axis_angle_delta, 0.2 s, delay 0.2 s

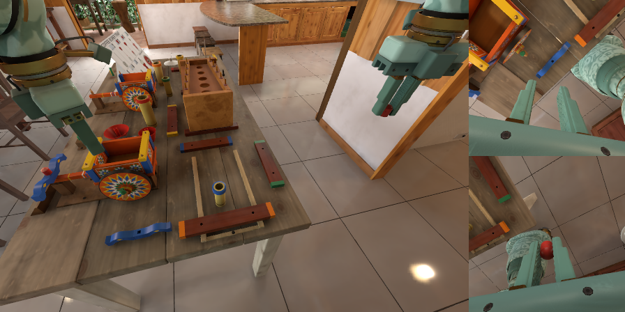R 501 -301 348, 0 0 -100, -2 -100 0, 17. L 433 266 316, 0 0 -100, -73 -68 0, 30. Base. Head 0 45. Camera 166 1 547, 71 0 -71, 0 -100 0

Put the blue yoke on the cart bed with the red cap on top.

right position: 0.1 -0.1 -0.1; rotation: 0.44 0.90 -0.06 0.1; gripper: 0.0
left position: 0.1 -0.1 0.0
base: -1.3 9.3 -3.6
